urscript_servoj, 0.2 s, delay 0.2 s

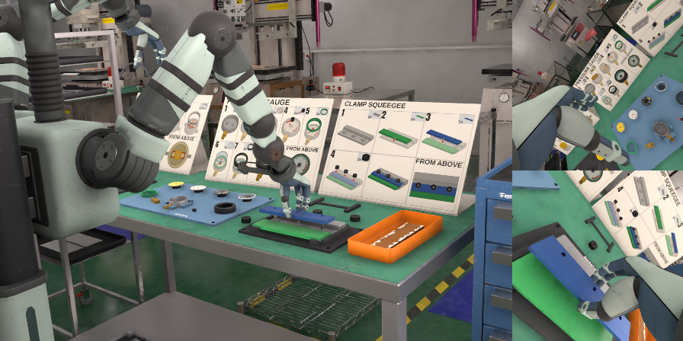R joints 152 20 -12 125 -2 12 -24, 477 -311 859, 1 -2 -100, 100 -1 1, 31, tips 13 15 105, 20 59 106, 6 59 106, -9 36 47. L joints 170 17 56 86 75 -42 -28, 443 123 1218, 0 0 -100, -100 0 0, 81, tips 13 10 103, 18 -89 104, 3 -89 105, -11 -90 102. Torso joints 627. Base. Camera -610 -1126 1298, 74 63 -24, 64 -77 -6
servoj([2.6558, 0.3510, -0.2093, 2.1782, -0.0321, 0.2165, -0.4183]) # right
rq_move(155) # right
set_thumb([0.013, 0.015, 0.105]) # right
set_index([0.020, 0.059, 0.106]) # right
set_middle([0.006, 0.059, 0.106]) # right
set_ring([-0.009, 0.036, 0.047]) # right
servoj([2.9586, 0.2919, 0.9808, 1.4947, 1.3020, -0.7256, -0.4842]) # left
rq_move(0) # left
set_thumb([0.013, 0.010, 0.103]) # left
set_index([0.018, -0.089, 0.104]) # left
set_middle([0.003, -0.089, 0.105]) # left
set_ring([-0.011, -0.090, 0.102]) # left
set_torso([0.627])
set_base([0.000, 0.000, 0.0000])

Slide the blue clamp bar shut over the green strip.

servoj([2.6481, 0.3629, -0.2116, 2.1727, -0.0411, 0.2130, -0.4239]) # right
rq_move(202) # right
set_thumb([0.014, 0.025, 0.103]) # right
set_index([0.020, 0.055, 0.105]) # right
set_middle([0.005, 0.055, 0.104]) # right
servoj([2.9590, 0.2929, 0.9812, 1.4956, 1.3021, -0.7253, -0.4838]) # left
set_base([0.000, 0.000, -0.0002])
